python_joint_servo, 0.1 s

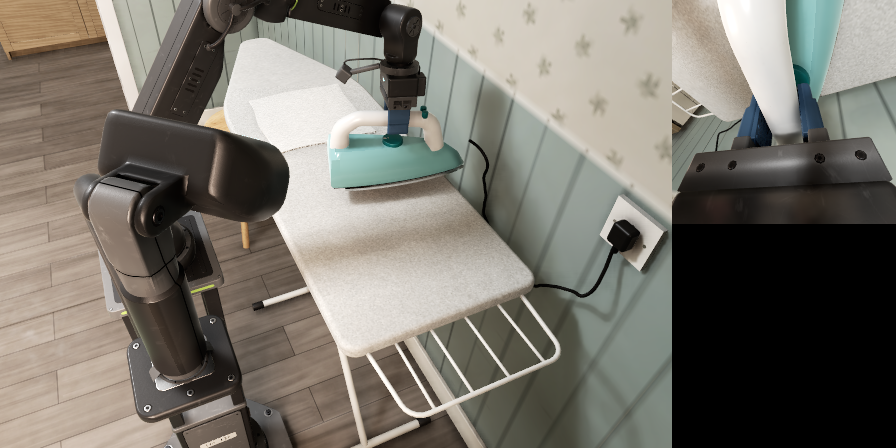R joints -14 31 83 -9 72 35, 483 44 1031, -6 -16 -99, 31 94 -17, 29. Camera 37 -702 1599, 28 66 -70, 92 -39 0
arm.servo_j([-0.244, 0.544, 1.445, -0.148, 1.250, 0.619])
arm.gripper.move(0.029)

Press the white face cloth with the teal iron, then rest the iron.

arm.servo_j([-0.111, 0.521, 1.475, -0.182, 1.203, 0.338])
arm.gripper.move(0.000)
